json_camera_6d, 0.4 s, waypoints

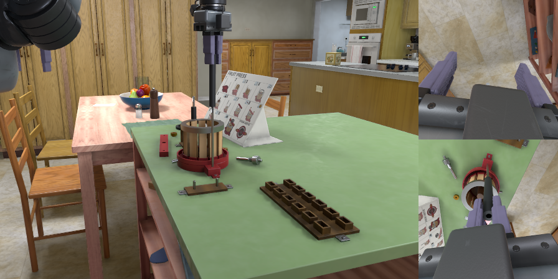R 10 -214 972, 0 97 26, -71 18 -68, 16. L -545 -221 1113, 0 96 27, 98 5 -19, 94. Base. Camera 380, 0 -96 -27
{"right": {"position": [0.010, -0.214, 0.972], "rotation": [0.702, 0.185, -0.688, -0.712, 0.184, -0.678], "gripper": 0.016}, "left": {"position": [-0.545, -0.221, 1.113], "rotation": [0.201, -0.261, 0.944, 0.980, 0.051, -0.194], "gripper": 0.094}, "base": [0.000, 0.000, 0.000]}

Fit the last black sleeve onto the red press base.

{"right": {"position": [0.010, -0.200, 0.976], "rotation": [0.623, 0.203, -0.755, -0.782, 0.163, -0.602], "gripper": 0.000}, "left": {"position": [-0.545, -0.221, 1.113], "rotation": [0.201, -0.261, 0.944, 0.980, 0.051, -0.194], "gripper": 0.094}, "base": [0.000, 0.000, 0.000]}
